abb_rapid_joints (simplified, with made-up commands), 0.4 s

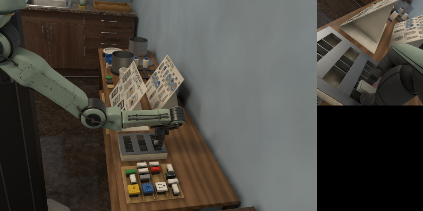R joints -65 43 52 38 -96 -90, 230 614 90, -2 1 -100, -93 37 2, 6, tips 19 37 148, 21 73 150, 8 53 76, -13 51 68. Torso joints 627. Base. Camera 1085 -116 927, -67 55 -49, 58 81 12
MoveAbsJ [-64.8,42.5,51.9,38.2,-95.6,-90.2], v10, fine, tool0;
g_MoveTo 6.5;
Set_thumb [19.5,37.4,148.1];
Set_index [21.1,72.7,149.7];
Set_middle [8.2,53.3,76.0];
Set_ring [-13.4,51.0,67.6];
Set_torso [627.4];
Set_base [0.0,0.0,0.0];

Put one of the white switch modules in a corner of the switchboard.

MoveAbsJ [-64.6,42.1,52.6,38.2,-95.3,-89.4], v10, fine, tool0;
g_MoveTo 0.0;
Set_thumb [21.5,55.7,142.4];
Set_index [23.9,55.1,143.6];
Set_middle [8.2,53.3,75.8];
Set_ring [-13.4,50.8,67.9];
